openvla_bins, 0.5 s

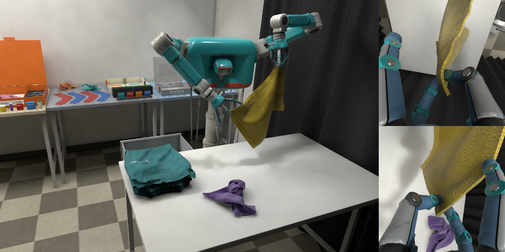R 221 -65 1487, 75 65 13, 0 21 -98, 1, tips 0 -8 120, 75 0 122, 0 6 119, -82 0 119. L 472 -322 1460, 9 96 26, -94 -1 34, 0, tips 0 6 119, 76 0 122, 0 -6 120, -83 0 119. Base. Camera 1615, 3 -92 -39

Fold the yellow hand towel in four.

124 116 128 122 100 165 0 128 128 128 128 128 128 128 128 128 128 128 128 155 152 160 135 168 147 0 128 128 128 128 128 128 128 128 128 128 128 128 128 128 128
